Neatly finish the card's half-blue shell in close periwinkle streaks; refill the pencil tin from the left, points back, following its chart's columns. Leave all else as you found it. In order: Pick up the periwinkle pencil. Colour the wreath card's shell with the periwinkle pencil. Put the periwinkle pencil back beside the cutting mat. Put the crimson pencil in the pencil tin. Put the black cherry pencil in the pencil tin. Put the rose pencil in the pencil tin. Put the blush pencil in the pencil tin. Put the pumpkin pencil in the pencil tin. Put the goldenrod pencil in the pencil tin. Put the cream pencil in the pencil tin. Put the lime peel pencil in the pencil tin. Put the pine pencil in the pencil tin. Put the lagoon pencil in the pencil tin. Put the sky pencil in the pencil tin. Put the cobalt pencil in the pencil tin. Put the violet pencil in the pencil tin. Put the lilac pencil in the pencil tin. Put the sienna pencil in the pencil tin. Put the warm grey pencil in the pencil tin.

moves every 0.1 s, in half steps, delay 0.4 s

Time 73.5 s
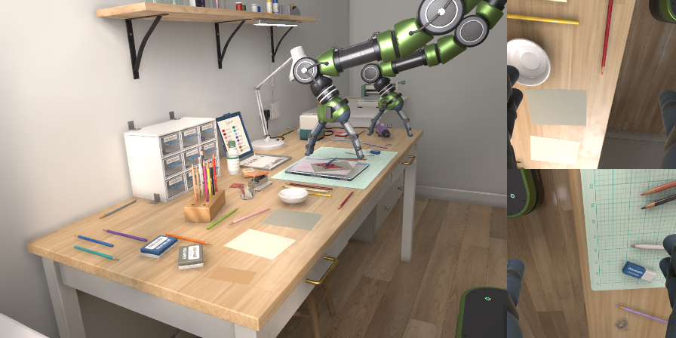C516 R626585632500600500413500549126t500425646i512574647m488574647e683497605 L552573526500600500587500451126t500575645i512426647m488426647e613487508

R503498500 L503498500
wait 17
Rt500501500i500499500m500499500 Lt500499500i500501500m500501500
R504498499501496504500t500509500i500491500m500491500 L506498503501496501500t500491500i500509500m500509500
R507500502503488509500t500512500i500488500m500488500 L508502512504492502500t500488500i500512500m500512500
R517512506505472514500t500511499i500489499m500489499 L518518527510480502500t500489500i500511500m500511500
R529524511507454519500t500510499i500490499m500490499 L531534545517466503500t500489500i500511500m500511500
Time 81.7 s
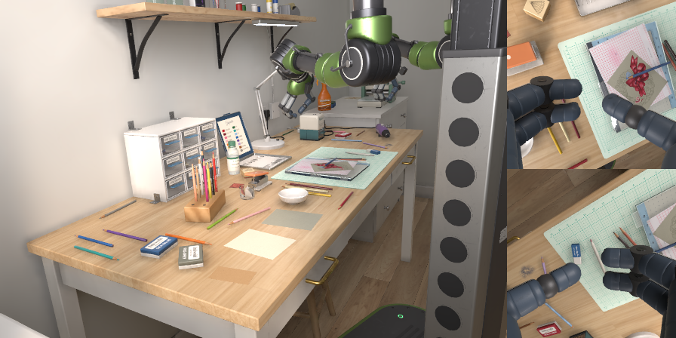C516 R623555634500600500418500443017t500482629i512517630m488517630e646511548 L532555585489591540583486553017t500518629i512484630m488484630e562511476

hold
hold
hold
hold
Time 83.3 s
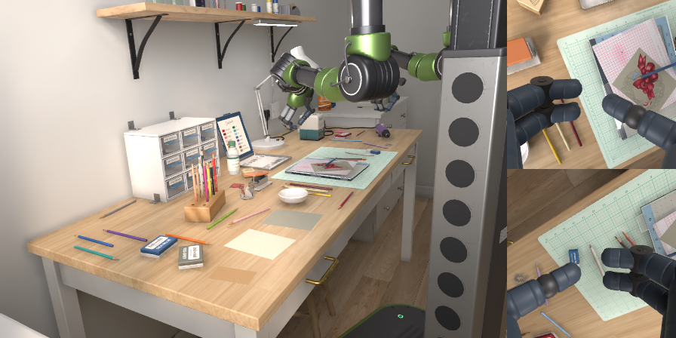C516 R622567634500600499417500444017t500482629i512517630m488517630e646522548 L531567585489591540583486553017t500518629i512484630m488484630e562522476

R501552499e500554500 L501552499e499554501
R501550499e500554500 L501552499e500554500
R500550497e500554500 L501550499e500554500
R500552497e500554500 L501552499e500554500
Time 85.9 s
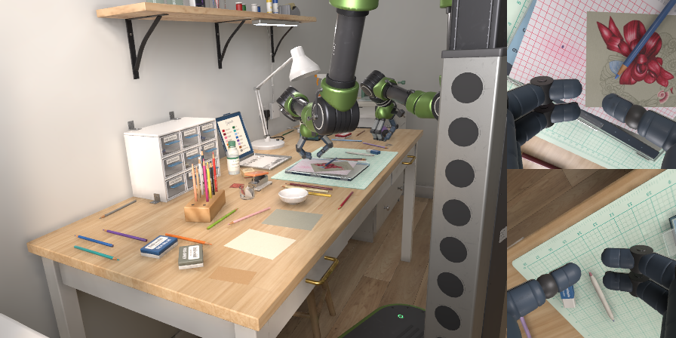C516 R622593634500600500418500443017t500482629i512517630m488517630e646549548 L553599609505599513598497482017t500518629i512484630m488484630e550540523

hold
L503504497499506501500
hold
hold
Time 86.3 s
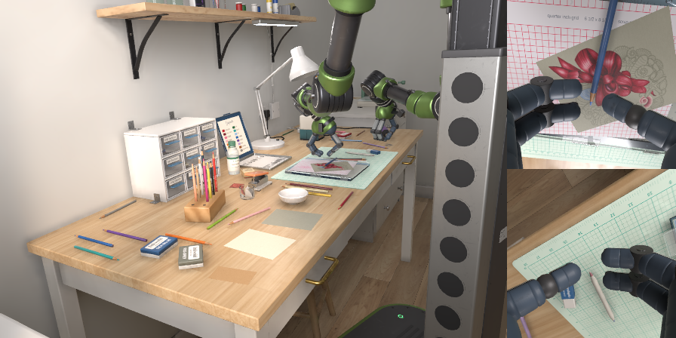C516 R622593634500600499418500443017t500482629i512517630m488517630e646549548 L561600614501600501586500450017t500518629i512484630m488484630e553532537

hold
L500500497
L500506497
L500510497
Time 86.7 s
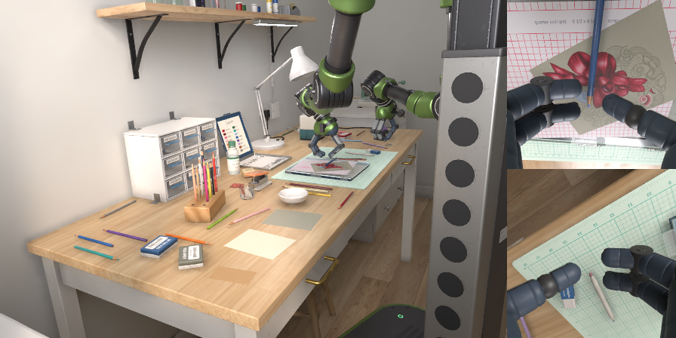C516 R622593634500600499418500443017t500482629i512517630m488517630e646549548 L562601614500600500584500446017t500518629i512484630m488484630e554532539

L500514497501502499500
L499514499
L499514499
L499514499
L500514497
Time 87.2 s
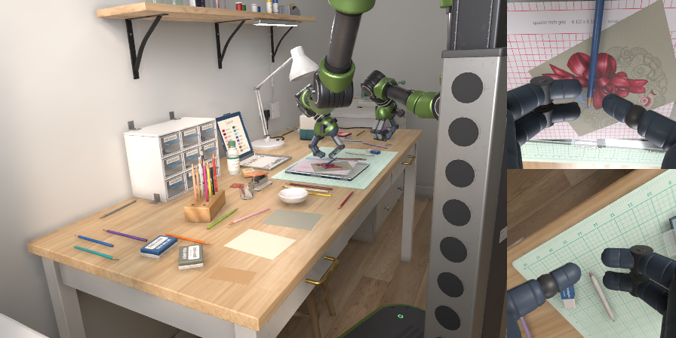C516 R622593634500600499418500443017t500482629i512517630m488517630e646549548 L562602614500600500584500446017t500518629i512484630m488484630e554531539

L500512497
L500512497
L500508497
L500506497
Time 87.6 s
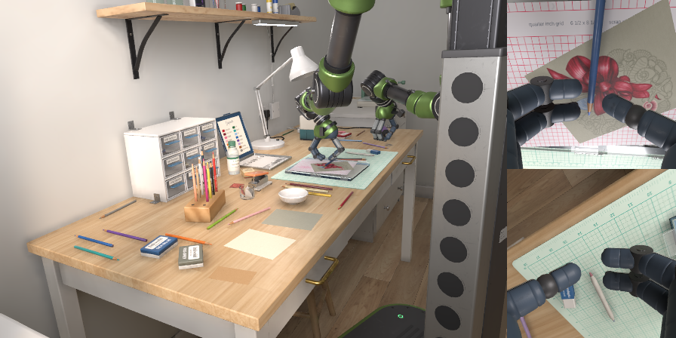C516 R622593634500600499418500443017t500482629i512517630m488517630e646549548 L561605614500600500584500445017t500518629i512484630m488484630e553531539

hold
L500502497
L500502497
L500504497
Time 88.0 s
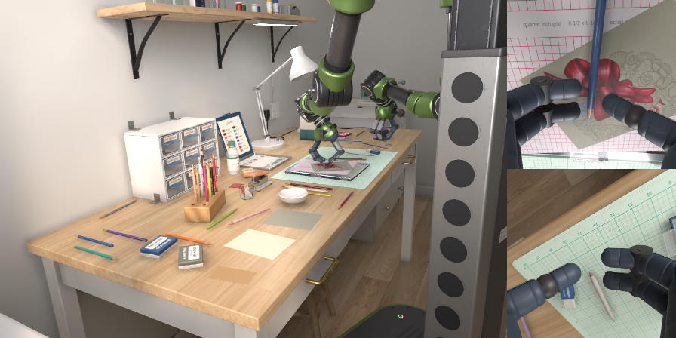C516 R622593634500600499418500443017t500482629i512517630m488517630e646549548 L561607614500600500584500445017t500518629i512484630m488484630e553531540

hold
L500504497
hold
L499502499
